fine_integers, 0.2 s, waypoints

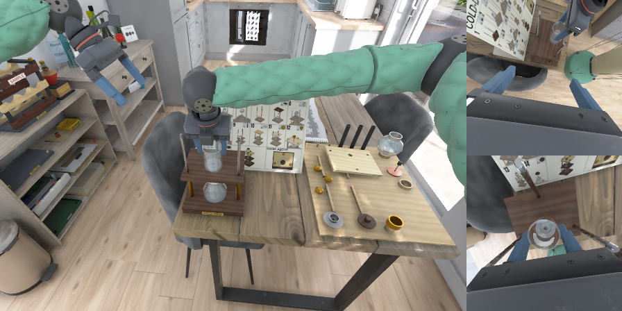R 657 6 226, 25 -5 -97, -17 -98 0, 58. L 737 205 379, -10 -52 -85, -98 19 0, 110. Base. Camera 148 -5 646, 75 -7 -66, -9 -100 0
65697,610,22610,30795,-2704,4032,5759,73683,20523,37858,16990,-20536,4833,11000,0,0,0

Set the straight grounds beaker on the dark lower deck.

65632,773,21951,30806,-2685,4082,5241,73704,20492,37852,17002,-20550,4815,11000,0,86,0
